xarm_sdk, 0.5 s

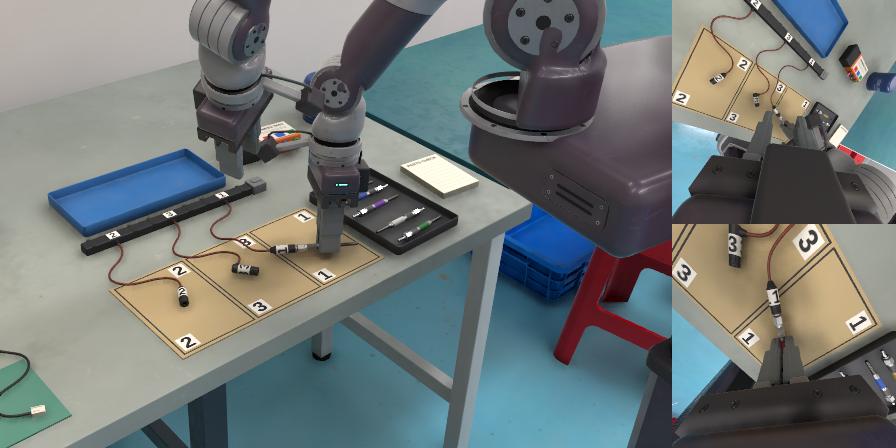R 338 234 22, -6 7 -100, 94 -34 -8, 7. L 356 357 177, 37 -22 -90, 48 -78 39, 32. Camera -489 781 686, 70 -47 -54, -54 -84 4
right.set_servo_cartesian([338.2, 233.6, 22.3, -175.5, -2.4, 70.1])
right.set_gripper_position(63)
left.set_servo_cartesian([355.9, 357.2, 177.5, 156.6, -10.4, 36.3])
left.set_gripper_position(286)

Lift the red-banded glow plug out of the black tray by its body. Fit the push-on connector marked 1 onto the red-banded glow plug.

right.set_servo_cartesian([338.2, 233.2, 19.7, -175.9, -2.6, 70.1])
right.set_gripper_position(0)
left.set_servo_cartesian([356.2, 357.0, 177.4, 156.6, -10.4, 36.3])
